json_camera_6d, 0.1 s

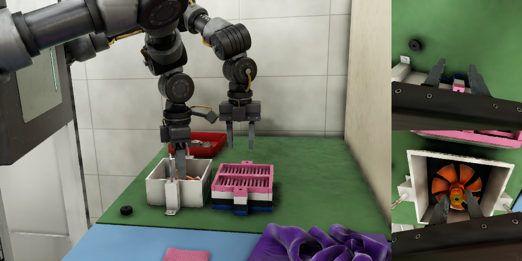R -38 97 986, 5 96 26, 15 25 -96, 32. L 126 39 1105, 5 96 26, 98 1 -20, 46. Base. Camera 419, -5 -96 -27
{"right": {"position": [-0.038, 0.097, 0.986], "rotation": [0.988, -0.083, 0.133, 0.150, 0.254, -0.956], "gripper": 0.032}, "left": {"position": [0.126, 0.039, 1.105], "rotation": [0.197, -0.268, 0.943, 0.979, 0.008, -0.202], "gripper": 0.046}, "base": [0.000, 0.000, 0.000]}

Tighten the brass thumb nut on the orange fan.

{"right": {"position": [-0.037, 0.097, 0.986], "rotation": [0.761, -0.205, 0.616, 0.648, 0.171, -0.743], "gripper": 0.032}, "left": {"position": [0.126, 0.039, 1.105], "rotation": [0.197, -0.268, 0.943, 0.979, 0.008, -0.202], "gripper": 0.046}, "base": [0.000, 0.000, 0.000]}
